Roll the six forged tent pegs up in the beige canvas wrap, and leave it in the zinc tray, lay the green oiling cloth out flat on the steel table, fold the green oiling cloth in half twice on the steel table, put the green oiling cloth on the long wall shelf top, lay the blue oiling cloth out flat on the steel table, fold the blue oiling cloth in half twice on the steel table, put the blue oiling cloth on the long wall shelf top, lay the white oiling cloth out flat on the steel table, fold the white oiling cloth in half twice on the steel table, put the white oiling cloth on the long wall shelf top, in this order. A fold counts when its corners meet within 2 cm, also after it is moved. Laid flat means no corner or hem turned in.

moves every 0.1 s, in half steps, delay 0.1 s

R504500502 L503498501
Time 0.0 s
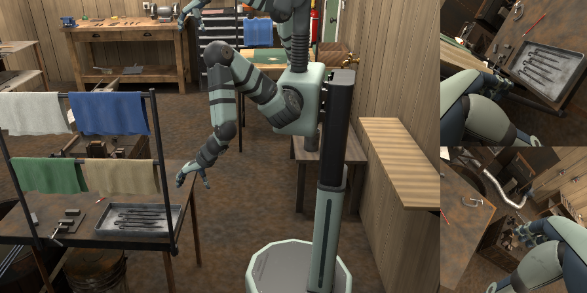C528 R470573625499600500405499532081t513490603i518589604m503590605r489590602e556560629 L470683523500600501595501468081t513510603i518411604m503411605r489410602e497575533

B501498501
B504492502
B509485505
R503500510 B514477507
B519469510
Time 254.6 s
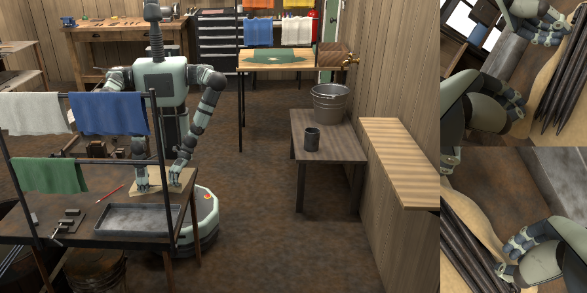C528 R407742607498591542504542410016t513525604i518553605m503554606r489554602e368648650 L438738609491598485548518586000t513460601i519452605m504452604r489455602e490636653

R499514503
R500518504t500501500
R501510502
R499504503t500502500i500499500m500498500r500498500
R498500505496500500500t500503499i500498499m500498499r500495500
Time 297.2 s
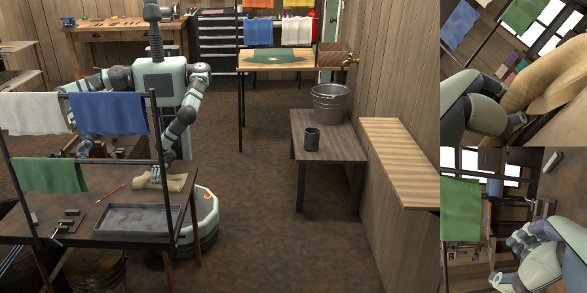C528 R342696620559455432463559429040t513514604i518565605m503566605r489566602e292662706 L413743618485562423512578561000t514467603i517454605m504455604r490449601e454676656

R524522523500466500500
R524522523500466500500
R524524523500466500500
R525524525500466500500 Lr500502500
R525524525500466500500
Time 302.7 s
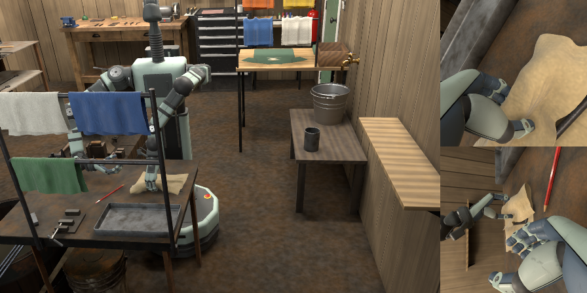C528 R366727642587455520546560434040t513514604i518565605m503566605r489566602e304680690 L412744613505597523520476595021t512478605i517445605m503445605r490444602e454639651

L504496507504500500500t500504499i500495500m500494500r500495500
L502494508504498500500t500500499i500499500m500499500r499500500
L502496508t500503500i500497500m500498500r500498500
Lt500506500i500495500m500495500r500495500
L503498505t500509500i500491500m500492500r501490500
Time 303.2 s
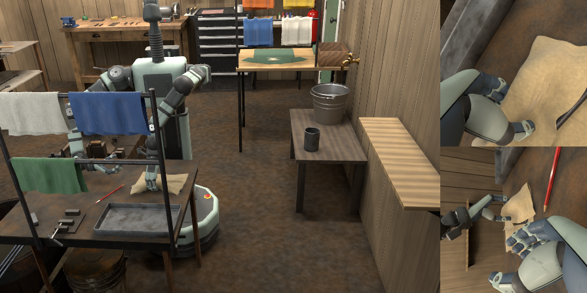C528 R366727642587455520546560434040t513514604i518565605m503566605r489566602e304680690 L412743614505596527519473594027t512480604i518441605m503440605r489440602e454638651

Lt500510500i500491500m500491500r500490500
Li500494500r500494500
Lr500498500
Li500499500
hold
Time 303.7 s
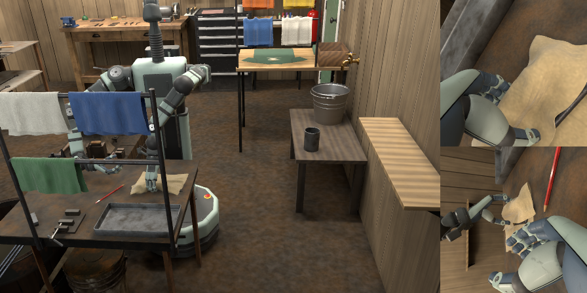C528 R366727642587455520546560434040t513514604i518565605m503566605r489566602e304680690 L412743615505596527519473594048t512491605i518431605m503430605r490429602e454638651

hold
L502498499
L502498495497500499500
L501494490496500500500
L500488488494500501500
L500476491492500502500
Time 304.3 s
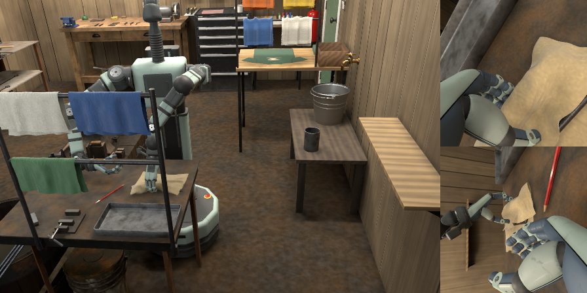C528 R366727642587455520546560434040t513514604i518565605m503566605r489566602e304680690 L412742612505597524519475595049t512491605i518430605m503430605r490429602e454638652

L501466497490500503500
L504460502489500501500
L503462505489502501500
L502472512492502502500
L506484522492502502500
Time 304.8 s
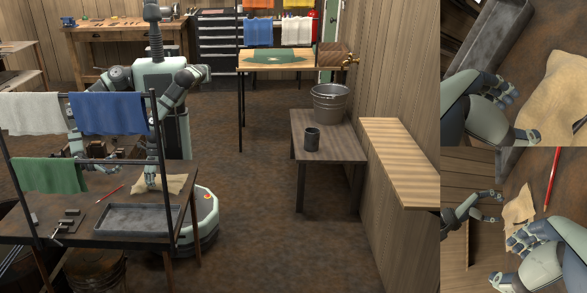C528 R366727642587455520546560434040t513514604i518565605m503566605r489566602e304680690 L412734612503599516520484597049t512491605i518430605m503430605r490429602e456631653

L510490534492502502500
L513492543492500502500
L514494549491500500500e513488502
L515494551491502500500
L515498547492502502500
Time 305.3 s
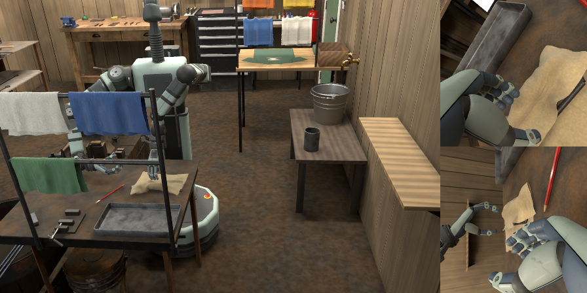C528 R366727642587455520546560434040t513514604i518565605m503566605r489566602e304680690 L415732623502600508521492597049t512491605i518430605m503430605r490429602e459626654

L514502540494502501500
L514506538496502500500
L512510537496502500500
L512514537495500503500
L513516536495500503500
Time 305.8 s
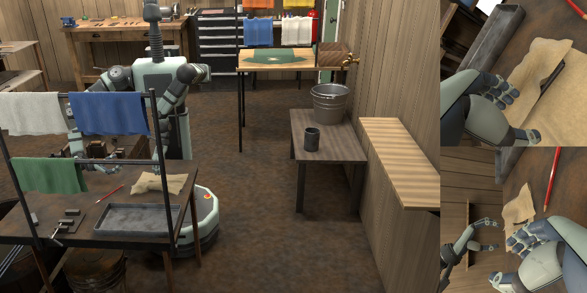C528 R366727642587455520546560434040t513514604i518565605m503566605r489566602e304680690 L418734632501600503523497597049t512491605i518430605m503430605r490429602e459626654

L513518532496502500500
L511518528
L507512521498500501500
L505508513498500501500
hold
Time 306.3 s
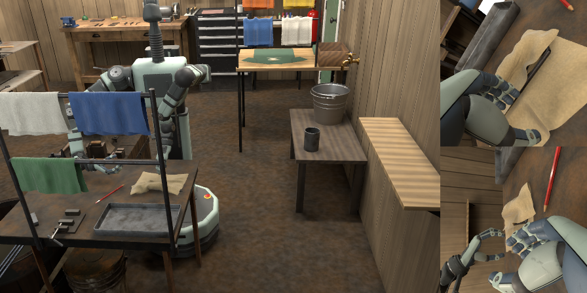C528 R366727642587455520546560434040t513514604i518565605m503566605r489566602e304680690 L420738639500600500523500597049t512491605i518430605m503430605r490429602e456629653

hold
hold
L501500502
L502504503t500499500r500501500
L503510505498498501500
L503514505i500501500
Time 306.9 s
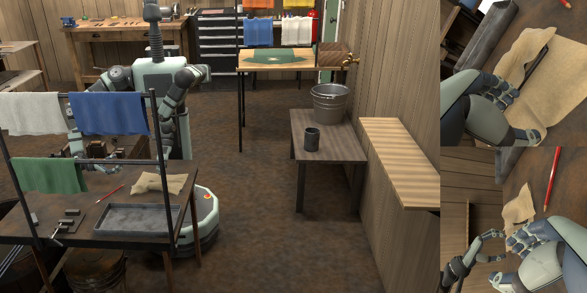C528 R366727642587455520546560434040t513514604i518565605m503566605r489566602e304680690 L421739639500600500523500597048t512491605i518430605m503430605r490430602e456631653

L501518506497498499500m500501500
L501520506497496499500r500501500
L502520503497496502500
L502518503
L502516503
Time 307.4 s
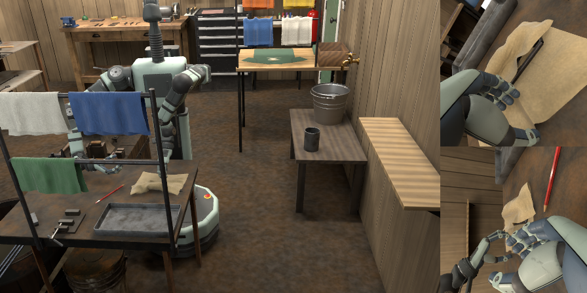C528 R366727642587455520546560434040t513514604i518565605m503566605r489566602e304680690 L421745640499600497520503598047t512491605i518431605m503431605r490431602e453637652

L501514502
L501508502
L501504502
Lt501499500
hold
hold
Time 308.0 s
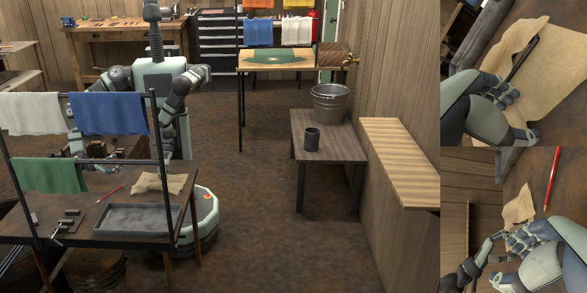C528 R366727642587455520546560434040t513514604i518565605m503566605r489566602e304680690 L421747640499600498520503598047t512490604i518431605m503431605r490431602e453639652

L502502499497498499500r500503500
L501502497t501494500i500503500m500502500r500506500
L501502497496500500500t501485498i500508499m500504499
L500502496494500501500t501482498i500508499m500505499
L502502495494500501500t502477495i499512498m500508498r500503500
L502502495494500501500t502479494i499513498m500509499r500505500
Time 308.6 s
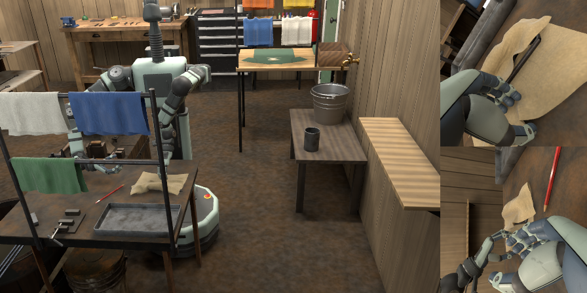C528 R366727642587455520546560434040t513514604i518565605m503566605r489566602e304680690 L420747639499600495520505598028t513478603i518439604m503436605r490437602e452640652

L501500497494500501500t502484495i500512498m500509499r500506500
L501498497t501490497i500509498m500508499r500507500
L501498497497500502500t500494498i500507498m500506499r500507500
L501498497495500503500t500497500i500505499m500504500r500506500
Lt499501501i500503500r500505500
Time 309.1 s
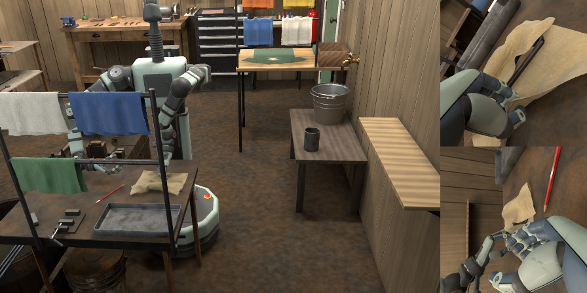C528 R366727642587455520546560434040t513514604i518565605m503566605r489566602e304680690 L420747637498600491520509598000t515461599i517451603m503448603r490445602e451641652

Lt499504502i500501500m500500501r500504500
L501498502t499505503i500501501m500500501r500503500
Lt499506503i500499501r500502500
Lt499505502m500500501r500502500
Lr500502500
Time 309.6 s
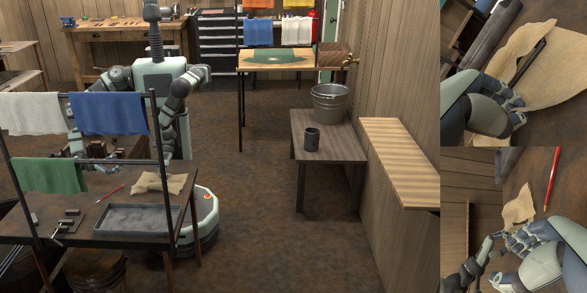C528 R366727642587455520546560434040t513514604i518565605m503566605r489566602e304680690 L420747637498599490520511597004t513466602i517451604m503449604r490451602e451641652

Lt500503501
hold
Lt500498500i500502500m500501500
Lt501488496i500507498m500504499
Lt503478490i499513495m501507497
L501498502t503478488i499513494m501508496r500501500
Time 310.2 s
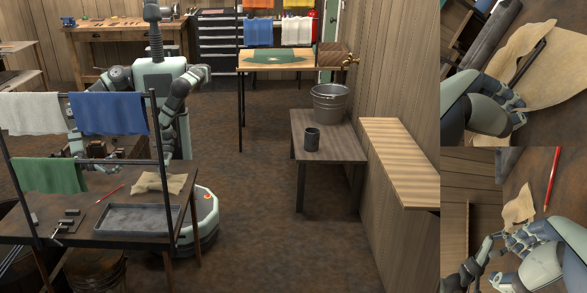C528 R366727642587455520546560434040t513514604i518565605m503566605r489566602e304680690 L420747637498599490520511597000t513462601i517453604m504453604r490453602e451641652

Lt503481490m500506498r500502500
L503496501i500513494
L502492499i501514494
L501486497t504482490m501506497r500502500
L501480493i500515494
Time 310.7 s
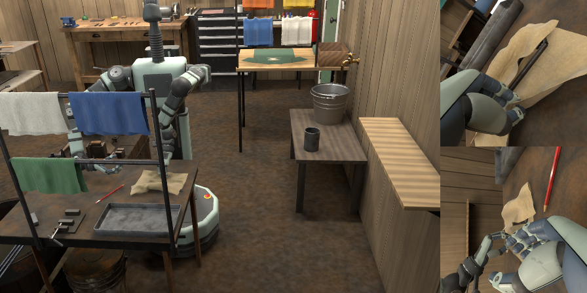C528 R366727642587455520546560434040t513514604i518565605m503566605r489566602e304680690 L420745637498599490520511597000t514459601i519454604m503455604r490456602e451639652

L501476490t502482490
L501476490m500506498
L500476488
L500476488i498515493r500501500
L499478487502500499500t503481489m500506497
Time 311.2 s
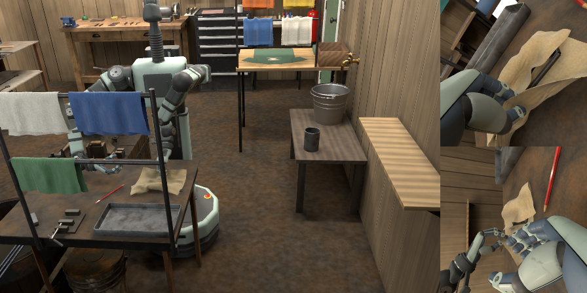C528 R366727642587455520546560434040t513514604i518565605m503566605r489566602e304680690 L420740633497599489520511597000t514459601i518454604m504455604r490457602e453634652

L498478485
L500478484502500499500i493512494r500501500
L500478484
L499480482503500501500
L499480482i493513494
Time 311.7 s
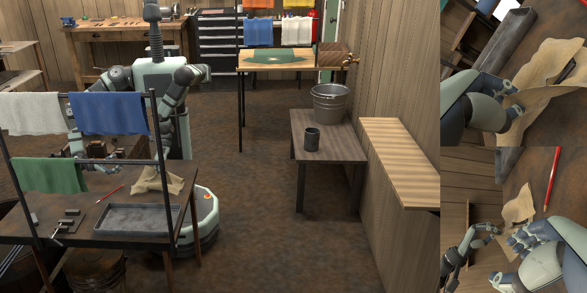C528 R366727642587455520546560434040t513514604i518565605m503566605r489566602e304680690 L419734629498600491520509598000t514457600i523455604m503456603r490458602e455629653

L501480481502500499500t502484491
L499480482502500499500i496515493
L499482482502500499500i500517492
L501482481504500500500t504484491i499518492m501506497r500501500
L500482479504500500500i495516493
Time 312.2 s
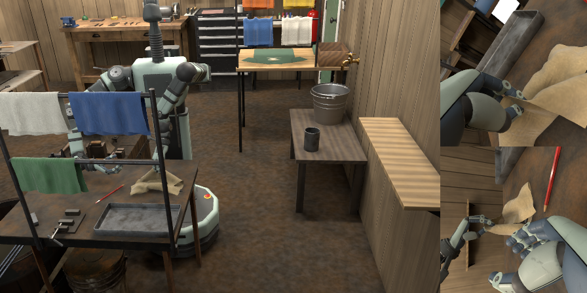C528 R366727642587455520546560434040t513514604i518565605m503566605r489566602e304680690 L419730624499600494520506598000t513455600i522455605m503456604r490458603e458624654

L500482479504500500500
L500484479504500500500i498518492m501507497
L499482478504500500500
L499484478504500500500t505484490
L499486478504500500500i499519491m502508496r500501500
